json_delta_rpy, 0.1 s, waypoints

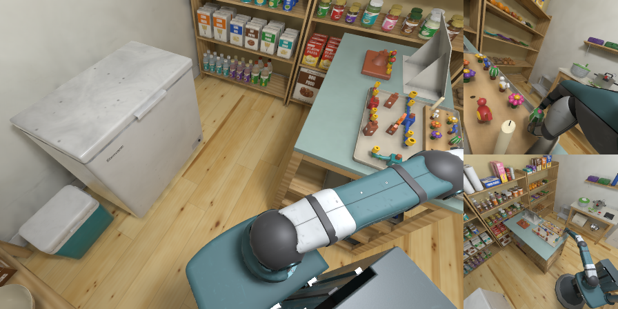R -60 -811 68, 21 -34 -92, -51 -83 19, 14, tips 15 25 125, 15 64 125, 6 44 71. Base. Head -29 54. Camera 4 137 768, 51 -28 -81, -48 -88 0

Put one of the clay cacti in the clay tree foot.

{"arm": {"position": {"x": 1.7, "y": 2.9, "z": 29.0}, "rotation": {"roll": -0.1, "pitch": 0.0, "yaw": -0.6}, "grip": 0.00, "thumb": {"thumb_x": 0.8, "thumb_y": 7.7, "thumb_z": -1.6}, "index": {"index_x": 1.1, "index_y": -7.7, "index_z": -2.0}, "middle": {"middle_x": 0.0, "middle_y": 0.0, "middle_z": -2.6}}, "base": {"forward": -0.3, "left": 0.0, "turn_left": 0.0}, "head": {"pan": 0.1, "tilt": 0.0}}
